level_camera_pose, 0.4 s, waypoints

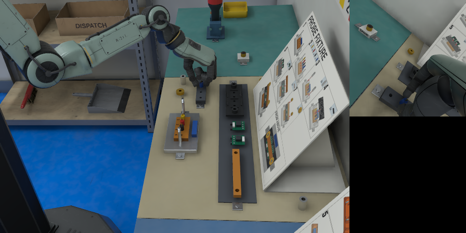R 29 735 1098, 0 100 0, 100 0 -9, 5, tips 20 39 149, 21 73 150, 8 52 90, -14 48 79. Camera 771, -5 62 78, 100 8 0
R507684525500600500600500491005t500500500i500500500m500500500r500500500

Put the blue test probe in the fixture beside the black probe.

R507684524500600500600500490000t499506500i501492500r500501499
